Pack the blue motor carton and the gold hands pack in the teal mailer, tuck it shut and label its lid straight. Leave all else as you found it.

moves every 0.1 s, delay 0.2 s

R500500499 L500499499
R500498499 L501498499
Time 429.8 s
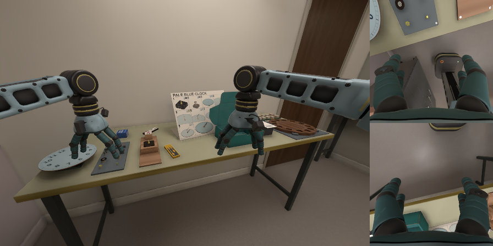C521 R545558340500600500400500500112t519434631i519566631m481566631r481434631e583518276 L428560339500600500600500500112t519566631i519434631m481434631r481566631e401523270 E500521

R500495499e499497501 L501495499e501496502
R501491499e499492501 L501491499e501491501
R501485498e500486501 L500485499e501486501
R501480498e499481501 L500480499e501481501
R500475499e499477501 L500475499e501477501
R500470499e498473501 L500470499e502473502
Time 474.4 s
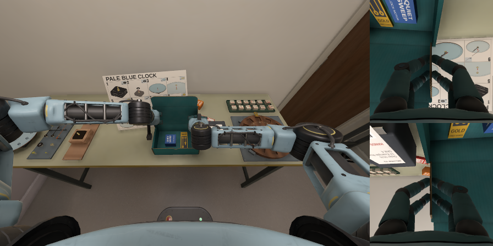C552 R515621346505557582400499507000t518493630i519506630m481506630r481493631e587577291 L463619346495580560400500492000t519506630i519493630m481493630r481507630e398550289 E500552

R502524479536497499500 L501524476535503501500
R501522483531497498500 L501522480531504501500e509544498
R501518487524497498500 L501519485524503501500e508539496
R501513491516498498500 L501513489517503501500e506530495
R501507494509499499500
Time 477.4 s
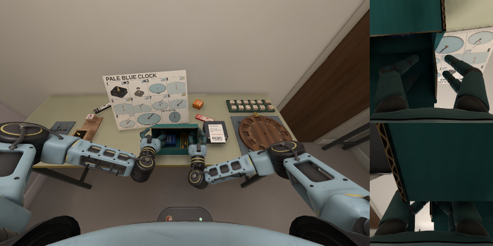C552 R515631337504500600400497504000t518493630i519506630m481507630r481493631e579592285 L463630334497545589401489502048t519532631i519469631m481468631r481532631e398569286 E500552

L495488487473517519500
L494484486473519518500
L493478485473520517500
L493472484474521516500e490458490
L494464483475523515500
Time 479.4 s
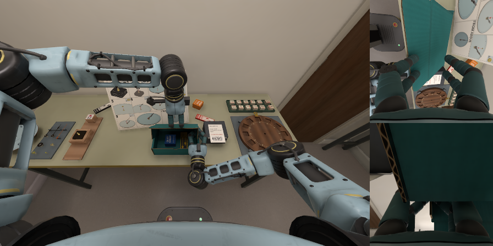C552 R515631337504500600400497504000t518493630i519506630m481507630r481493631e578592285 L492600332499599515497485599047t519532631i519469631m481468631r481532631e421531298 E500552

L500540484513500500500i500497501
L499538491512500500500i500496501m500496501
L499526494m500495501
L499510495505500499500i500494501
L499497494m500495501
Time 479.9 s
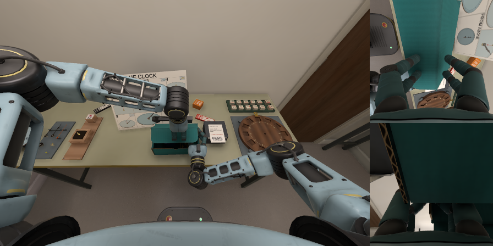C552 R515632337504499600400497504000t519493630i519506630m481507630r481494631e578593285 L494613327500596528500472596046t519532631i519470631m481471630r481532631e423534299 E500552

L499489494m500496501
L499488495
hold
R500499499
Li500499500m500499500
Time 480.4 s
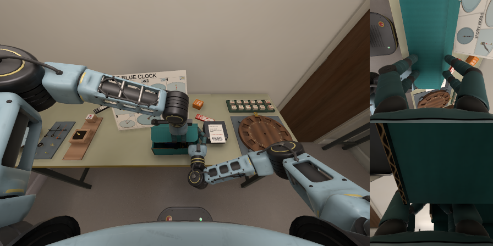C552 R515632337504500600400497504000t519493630i519506630m481507630r481494631e578593285 L494612325500595530500470595050t519532631i519466631m481467631r481532631e423533299 E500552

hold
Li500499500
Li500501500m500499500
Rt500508496i500489494m500489495r500511494 Lm500501500
Rt501500500i500501500m500499500r500499500
Rt500498500i500502500m500502500r500498500
Rt500496500i500504500m500504500r500496500 Li500501500
Rt500490500i500511500m500511500r500489500
Rt500479499i500520500m500521500r500477499 Li500501500m500501500
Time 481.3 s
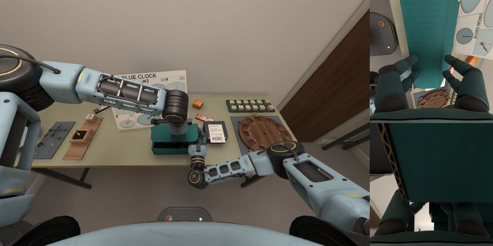C552 R515632337504500600400497504001t519491631i519508631m481508631r481492631e578592285 L494611325500595531499469595049t519532631i519467631m481467631r481532631e422533299 E500552

Rm500518501r500481500
Rt500489500i500512500m500512500r500489500 Li500502500
Rt500498501i500506500
Rt500501501
Lm500501499
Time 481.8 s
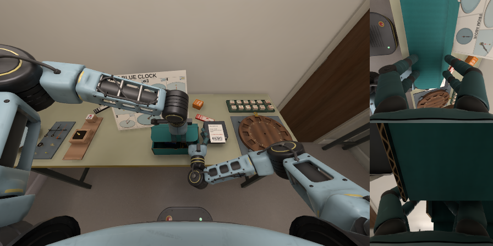C552 R515632337504500600400497504040t519470630i519526631m481527631r481472631e578592285 L494611325500595531499469595049t519532631i519467631m481467631r481532631e422533299 E500552

R500500498
R502499496499500499500 Lm500501500
R507498493496499496500
R513495485491497493500e520486502
R520492474486495488500
R527487464482494484500 Li500502499m500499500
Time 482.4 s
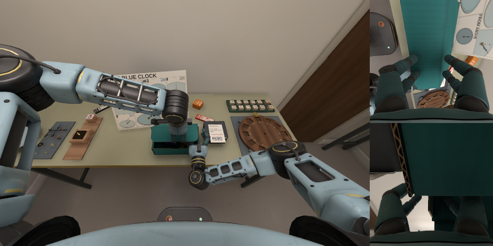C552 R516631336503502600400499503042t519471631i519529631m481529631r481471631e579592285 L494611325500595531499469595049t519532631i519467631m481468631r481532631e423533299 E500552

R534480459479492480500
R537474472479491477500e557462484 L500501498502500500500
R539470499481490476500e556453482 L500504496503500500500
R535471526484489478500m500496500 L501507494505499501500i500499501
R527477547487488479500 L501510493506499501500
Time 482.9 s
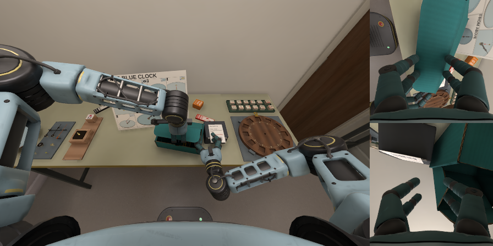C552 R527626324497528596403522491043t519471631i519530631m481533631r481471631e595582283 L494611325500595531499469595047t519532631i519469630m481468631r481532631e423533299 E500552

R515484560487487480500 L500511493507499500500
R504491567486486480500 L500511492507499500500
R493497567485485480500e488465521 L499509493
R484502565483483480500e475468529 L500506495503500500500t500499500
R476507558481480480500e464469534
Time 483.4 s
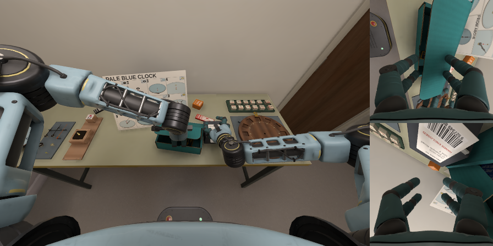C552 R535620344493547588416545469042t519471631i519530631m481529631r481471631e607564280 L494615323499592539498461592049t519533631i519468631m481467631r481532631e424534300 E500552

R469511551480479480500
R465514541479477482500 Lt500498500r500499500
R462517533479476484500
R460519525478476486500
R460520518478475487500
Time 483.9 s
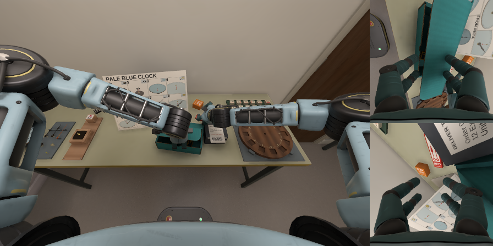C552 R526625364487571569442551437042t519471631i519529631m481529631r481471631e595553292 L494616322499591541498459591049t519533631i519468631m481467631r481533631e425534300 E500552

R460521512478475489500 Lt500498500
R461522507477475491500
R463523502477475494500 Lt500497500r500498501
R467522498478476496500
R473520495481480498500
